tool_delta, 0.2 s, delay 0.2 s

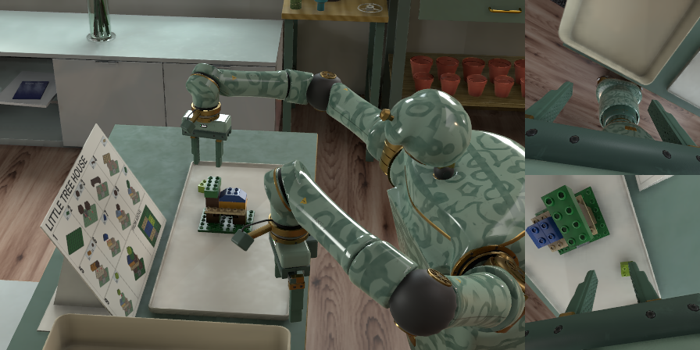R -129 1083 1855, 0 100 -1, -97 0 25, 46. L 48 943 1171, 0 100 0, -18 0 98, 110. Base. Camera 2002, 0 52 86, 100 -1 0

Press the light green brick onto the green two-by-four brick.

R450523565499499512500 L500500500 B500500500
